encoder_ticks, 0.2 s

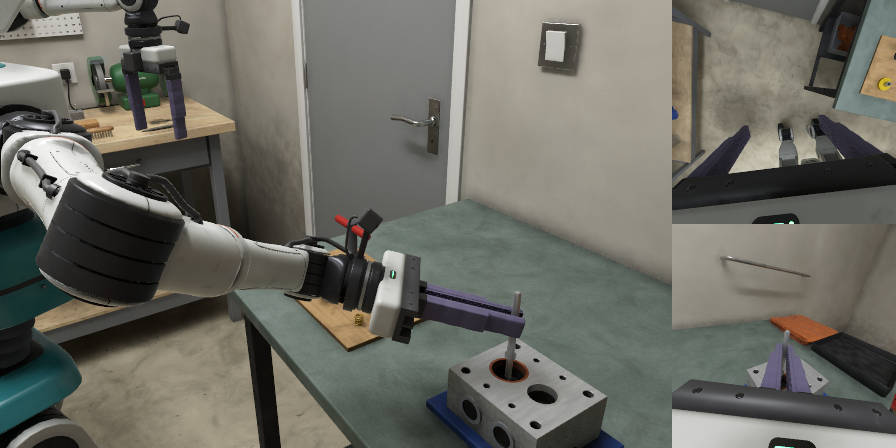R joints 76 111 -110 122 -11 -71 118, 334 -712 148, 48 -85 -22, -87 -49 0, 8. L joints 124 27 -103 96 120 -90 65, 429 101 255, 0 0 -100, 0 -100 0, 128. Torso joints 372. Camera -224 -902 535, 70 58 -41, 62 -78 -3
2913,3309,794,3438,1922,1241,3393,8,3460,2360,871,3142,3414,1021,2791,128,372

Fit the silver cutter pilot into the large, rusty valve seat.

2910,3301,783,3432,1914,1237,3407,0,3460,2360,871,3143,3414,1021,2792,128,372
